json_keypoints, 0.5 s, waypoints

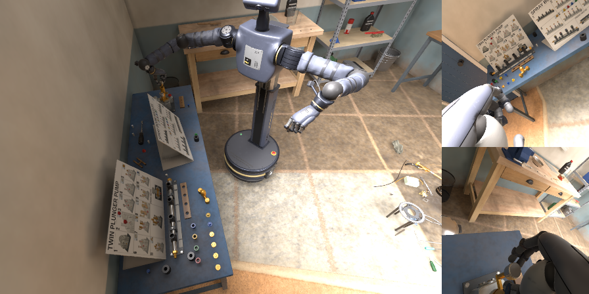R 411 -603 965, 0 0 -100, -99 -16 0, 28, tips 15 26 124, 24 69 125, 6 68 125, -10 41 58, -22 41 53. L 419 460 1154, 0 0 -100, -88 48 0, 23, tips 17 -21 106, 16 -73 108, 6 -44 74, -10 -40 66, -21 -39 60. Base. Camera 1127 666 1860, -46 -44 -77, -66 75 -4
{"right": {"points": [410.6, -602.6, 1084.7, 434.5, -599.2, 964.8, 387.2, -606.7, 964.7], "thumb": [14.5, 25.5, 124.0], "index": [24.2, 68.6, 125.0], "middle": [5.8, 68.2, 124.8], "ring": [-10.2, 41.1, 57.9], "little": [-22.1, 40.8, 52.6]}, "left": {"points": [418.5, 460.7, 1273.9, 400.0, 470.6, 1153.9, 437.7, 450.2, 1154.0], "thumb": [16.8, -20.6, 106.3], "index": [16.4, -73.2, 107.9], "middle": [6.4, -43.7, 73.8], "ring": [-9.8, -40.4, 66.0], "little": [-21.1, -38.8, 59.9]}, "base": [0.0, 0.0, 0.000]}

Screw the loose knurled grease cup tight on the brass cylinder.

{"right": {"points": [410.1, -602.5, 1083.9, 432.6, -590.7, 963.9, 388.4, -614.9, 963.8], "thumb": [14.6, 24.7, 124.0], "index": [24.2, 69.6, 124.9], "middle": [5.8, 68.8, 124.8], "ring": [-10.1, 39.9, 64.1], "little": [-20.8, 39.3, 58.5]}, "left": {"points": [419.1, 460.5, 1274.1, 400.1, 470.7, 1154.0, 438.7, 449.8, 1154.2], "thumb": [16.1, -20.0, 107.2], "index": [16.3, -72.7, 107.6], "ring": [-9.8, -40.4, 65.7], "little": [-20.9, -38.7, 59.9]}}
